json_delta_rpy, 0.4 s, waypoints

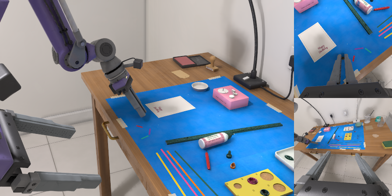R 442 -48 1052, 35 76 -54, 76 -57 -31, 80. L 301 522 784, 50 13 -86, 25 -97 0, 9. Camera 670 -362 1339, -33 82 -47, 93 37 0

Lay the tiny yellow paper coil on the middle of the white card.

{"right": {"position": {"x": -0.2, "y": -0.3, "z": -0.1}}, "left": {"position": {"x": 32.9, "y": 72.0, "z": 17.3}, "rotation": {"roll": 0.0, "pitch": -0.1, "yaw": 0.0}}}
